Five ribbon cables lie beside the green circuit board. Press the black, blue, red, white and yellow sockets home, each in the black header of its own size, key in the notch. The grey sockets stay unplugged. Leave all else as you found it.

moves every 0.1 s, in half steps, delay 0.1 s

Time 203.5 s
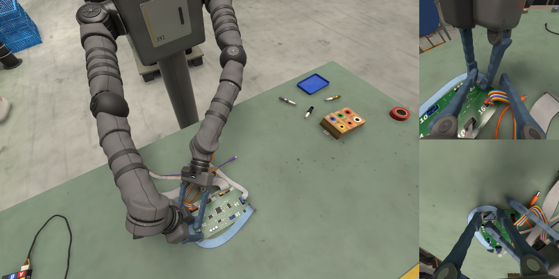C555 R476668278525597503455509589038e420600349 L470665281476544413411526538056e514610412

R500498500 L500488509
R500494500500500500508 L505478522
R500486500 L512464539
R499476498499500498500 L517454554
R491454500494500497500 L525442568504496503500
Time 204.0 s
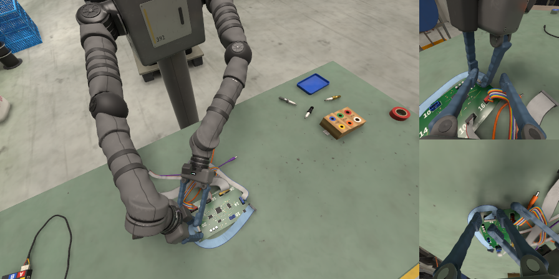C555 R476667278525597503455509589039e419601349 L470662284476546414410523538055e520607412

R478434500489500492500 L530436582510494506500e608454533
R461424503484500491500 L538434589513490507500e605440535
R446426506482500487500 L544436592515490508500
R434434508480500488500 L549444594516488509500
R426440510481500485500 L552446595518488509500
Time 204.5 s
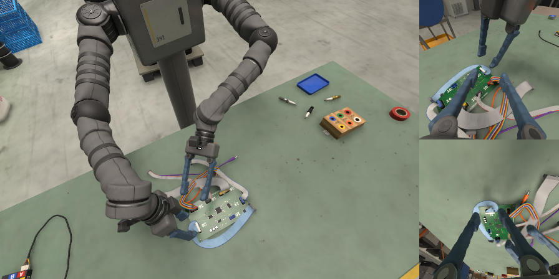C555 R472656278529596496456517588046e401605347 L476651299478549416408519535055e542599419

R423444509481500485500 L553450596518488509500e578436549
R419450509479498486500 L555450595520486508500e572432550
R416456508478498484500 L556454597521486509500e566434553
R419460509476498485500 L556456593522484511500e560438554
R433470506479500486500 L546464579521486509500
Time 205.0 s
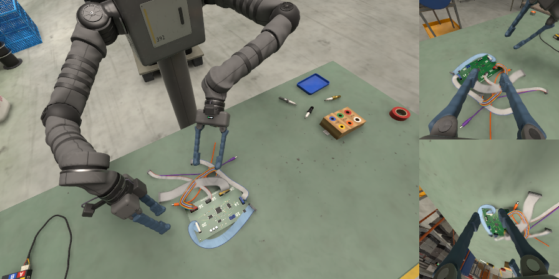C555 R457644280538591481458535584046e373609350 L488639319483558420404509527055e559586430

R453478505482500487500 L535474558518486509500
R474488502 L520488533514492506500
L509496513
hold
R500502500500500500500
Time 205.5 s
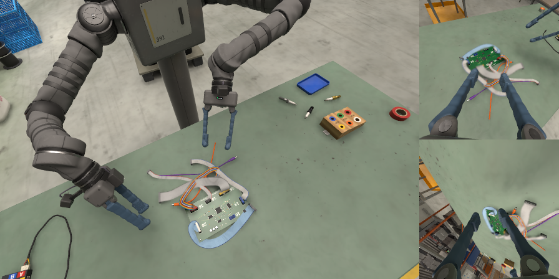C555 R445638281546583469462550578046e358611356 L496633333486566426402500519055e566579437

hold
hold
L500500500
hold
hold
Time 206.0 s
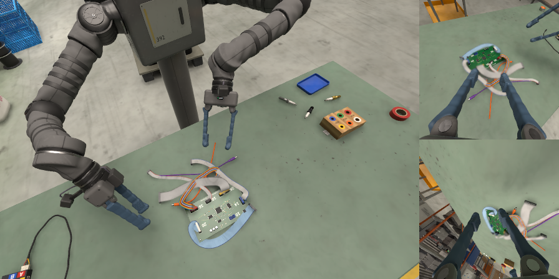C555 R445639281546583469462550578046e357611356 L496633333486567427402500519055e566579436

hold
hold
hold
hold
hold
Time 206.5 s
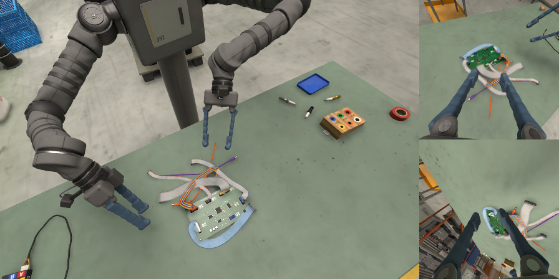C555 R445639281546583469462550578046e357611356 L496633333486567427402500519055e566579436

done
